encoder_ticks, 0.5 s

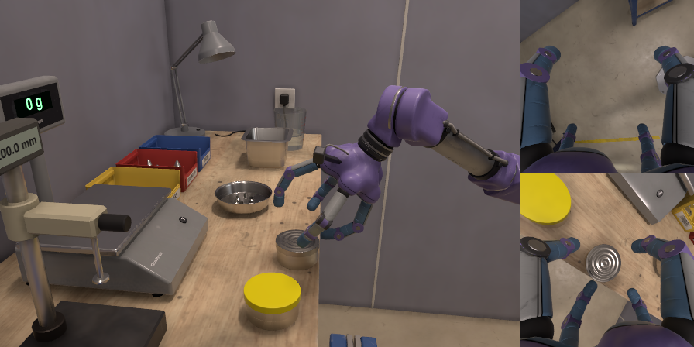R joints 18 34 106 58 -109 150, 662 -474 94, 53 -18 -83, -32 -95 0, 128, tips 0 -74 179, 69 0 180, 0 73 179, -41 0 176. L joints 11 119 130 -102 83 -65, 461 412 299, 31 11 -94, 17 -98 -6, 195, tips 0 110 179, 110 0 179, 0 -110 179, -110 0 179. Camera 830 228 474, -9 -93 -37, -99 10 -1
2252,2440,3252,2706,806,3754,128,0,-74,179,69,0,180,0,73,179,-41,0,176,2173,3397,3531,891,2996,1306,195,0,110,179,110,0,179,0,-110,179,-110,0,179

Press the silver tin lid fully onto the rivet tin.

2259,2538,3378,2832,711,3890,195,0,-111,179,110,0,179,0,110,179,-110,0,179,2173,3397,3532,891,2996,1306,195,0,110,179,110,0,179,0,-110,179,-110,0,179
